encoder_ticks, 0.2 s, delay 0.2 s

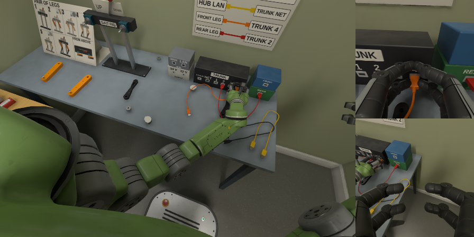R joints 43 -12 96 47 89 -126 90, 542 -388 1019, 70 30 -65, 39 -92 0, 31, tips 19 -24 131, 18 24 130, -18 23 130, -18 -24 130. L joints -34 13 33 50 -45 -48 164, 725 -70 822, 96 3 -27, 3 -100 0, 0, tips 18 3 145, 18 -6 145, -18 -13 144, -18 13 145. Torso joints 567. Base. Camera 94 22 1401, 51 19 -84, 35 -94 0
2532,1912,3143,2580,3061,620,3073,31,19,-24,131,18,24,130,-18,23,130,-18,-24,130,1661,2192,2420,2621,1533,1500,3916,0,18,3,145,18,-6,145,-18,-13,144,-18,13,145,567,0,0,2048

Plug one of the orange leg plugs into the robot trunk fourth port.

2533,1912,3144,2580,3062,619,3073,31,19,-24,131,18,24,131,-18,24,130,-18,-24,130,1661,2179,2441,2626,1572,1480,3890,0,18,-22,128,18,32,117,-18,25,120,-18,-26,119,567,0,0,2048
